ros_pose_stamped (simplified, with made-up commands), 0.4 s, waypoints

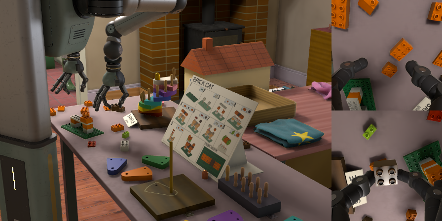R 354 -45 132, -2 1 -100, -76 65 2, 25, tips 0 -23 144, 23 79 145, 0 20 145, -23 78 145. L 490 280 116, -3 0 -100, 90 -43 -2, 54, tips 0 36 145, 23 -103 129, 0 -35 146, -23 -101 131. Base. Camera -1201 -1186 757, 82 47 -32, 50 -87 -1
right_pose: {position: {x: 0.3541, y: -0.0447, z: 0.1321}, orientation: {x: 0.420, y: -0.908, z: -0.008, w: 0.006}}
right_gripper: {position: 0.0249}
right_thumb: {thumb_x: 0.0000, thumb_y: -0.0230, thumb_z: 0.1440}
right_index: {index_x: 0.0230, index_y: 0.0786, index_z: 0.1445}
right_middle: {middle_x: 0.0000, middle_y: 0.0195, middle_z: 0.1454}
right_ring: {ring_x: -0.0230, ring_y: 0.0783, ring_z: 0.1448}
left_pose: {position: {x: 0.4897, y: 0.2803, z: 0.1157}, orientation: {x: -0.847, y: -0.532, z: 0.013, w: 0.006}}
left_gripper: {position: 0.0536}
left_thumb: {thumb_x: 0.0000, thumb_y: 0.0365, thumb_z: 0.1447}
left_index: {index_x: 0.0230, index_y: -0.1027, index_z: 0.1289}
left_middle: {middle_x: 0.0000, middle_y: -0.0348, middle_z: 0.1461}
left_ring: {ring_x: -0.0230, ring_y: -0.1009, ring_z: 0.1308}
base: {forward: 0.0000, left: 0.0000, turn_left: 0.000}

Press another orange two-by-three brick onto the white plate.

right_pose: {position: {x: 0.3343, y: 0.0534, z: 0.1285}, orientation: {x: 0.505, y: -0.863, z: -0.020, w: 0.015}}
right_gripper: {position: 0.0104}
right_thumb: {thumb_x: 0.0000, thumb_y: 0.0019, thumb_z: 0.1332}
right_index: {index_x: 0.0230, index_y: 0.0783, index_z: 0.1446}
right_middle: {middle_x: 0.0000, middle_y: -0.0155, middle_z: 0.1274}
right_ring: {ring_x: -0.0230, ring_y: 0.0776, ring_z: 0.1454}
left_pose: {position: {x: 0.5112, y: 0.2500, z: 0.0639}, orientation: {x: -0.952, y: -0.305, z: 0.015, w: 0.025}}
left_gripper: {position: 0.0532}
left_thumb: {thumb_x: 0.0000, thumb_y: 0.0363, thumb_z: 0.1448}
left_index: {index_x: 0.0230, index_y: -0.1036, index_z: 0.1289}
left_middle: {middle_x: 0.0000, middle_y: -0.0345, middle_z: 0.1461}
left_ring: {ring_x: -0.0230, ring_y: -0.1032, ring_z: 0.1285}
base: {forward: 0.0000, left: 0.0001, turn_left: 0.000}
